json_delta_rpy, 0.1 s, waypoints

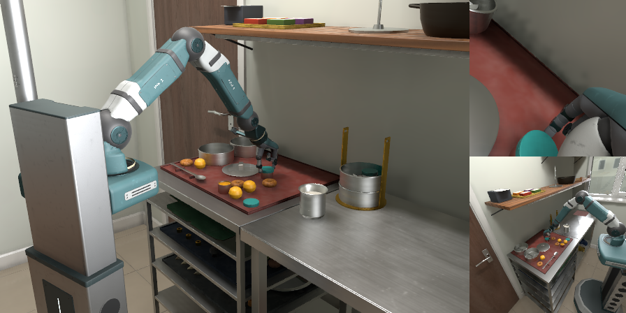R 670 -113 50, 1 5 -100, 96 -28 0, 32, tips 15 15 124, 15 79 126, 6 45 63. Base. Camera -692 -980 636, 76 57 -32, 59 -80 -2

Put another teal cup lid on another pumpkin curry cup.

{"arm": {"position": {"x": 0.1, "y": 0.1, "z": 11.9}, "rotation": {"roll": -0.1, "pitch": -0.1, "yaw": -0.2}, "grip": 0.39, "thumb": {"thumb_x": 0.0, "thumb_y": -4.0, "thumb_z": 0.0}, "index": {"index_x": 0.0, "index_y": 4.0, "index_z": 0.0}, "middle": {"middle_x": 0.0, "middle_y": -0.5, "middle_z": 0.6}}, "base": {"forward": 0.0, "left": 0.0, "turn_left": -0.1}}
